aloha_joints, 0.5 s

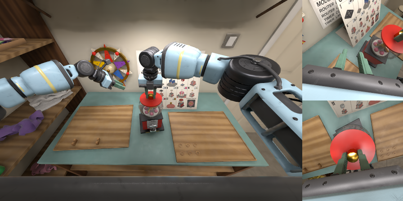R joints 110 4 -99 64 100 -87 63, 537 1 260, 0 -1 -100, -6 -100 1, 29. L joints 102 44 -95 80 115 -45 -35, 621 177 265, 36 -61 -70, -87 -50 -1, 30. Torso joints 498. Base. Head 0 44. Camera 121 0 627, 72 0 -70, 0 -100 0
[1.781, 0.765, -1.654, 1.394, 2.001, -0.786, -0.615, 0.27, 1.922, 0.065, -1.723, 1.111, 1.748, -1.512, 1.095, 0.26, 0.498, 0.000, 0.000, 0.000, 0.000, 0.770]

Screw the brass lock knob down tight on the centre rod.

[1.781, 0.767, -1.654, 1.395, 2.001, -0.786, -0.615, 0.27, 1.943, 0.065, -1.755, 1.120, 1.777, -1.486, 2.122, 0.19, 0.498, 0.000, 0.000, 0.000, -0.001, 0.769]
